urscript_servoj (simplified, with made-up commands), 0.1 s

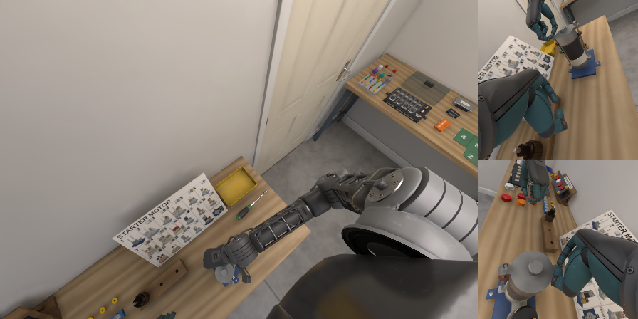R joints 5 28 -72 109 0 -48 29, 232 49 197, -5 4 -100, 64 77 0, 0, tips 17 36 106, 19 57 109, 6 44 63, -10 43 56. L joints -40 51 -7 107 -99 40 100, 220 311 172, 0 1 -100, -34 94 0, 6, tips 18 -32 106, 18 -62 108, 6 -44 74, -10 -40 65. Torso joints 744. Base. Camera 200 -46 1026, 28 -32 -90, -75 -66 0
right: servoj([0.0865, 0.4966, -1.2547, 1.9084, 0.0043, -0.8457, 0.4983])
right: rq_move(255)
right: set_thumb([0.017, 0.036, 0.106])
right: set_index([0.019, 0.057, 0.109])
right: set_middle([0.006, 0.044, 0.063])
right: set_ring([-0.010, 0.043, 0.056])
left: servoj([-0.7059, 0.8849, -0.1229, 1.8704, -1.7222, 0.6956, 1.7505])
left: rq_move(239)
left: set_thumb([0.018, -0.032, 0.106])
left: set_index([0.018, -0.062, 0.108])
left: set_middle([0.006, -0.044, 0.074])
left: set_ring([-0.010, -0.040, 0.065])
set_torso([0.744])
set_base([0.000, 0.000, 0.0000])

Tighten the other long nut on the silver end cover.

right: servoj([-0.0032, 0.4649, -1.1970, 1.9143, -0.1331, -0.8877, 0.6161])
right: set_thumb([0.021, 0.059, 0.090])
right: set_index([0.024, 0.034, 0.091])
left: servoj([-0.7045, 0.8839, -0.1241, 1.8702, -1.7232, 0.6956, 1.7510])
left: set_middle([0.006, -0.043, 0.074])
left: set_ring([-0.010, -0.040, 0.066])
set_base([0.000, 0.000, -0.0001])
